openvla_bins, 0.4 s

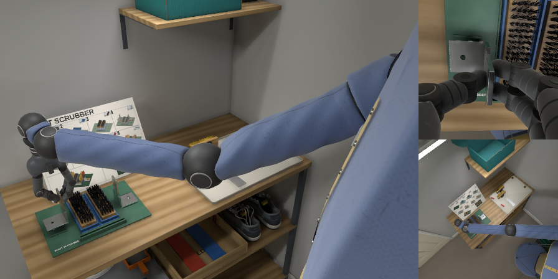R -487 182 1176, 5 84 55, 82 -35 46, 0, tips 0 -11 176, 15 11 178, -15 11 177. Base. Camera 901, 1 -86 -52

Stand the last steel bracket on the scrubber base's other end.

127 130 131 127 127 129 0 128 128 128 128 128 128 128 128 128 128 128 128
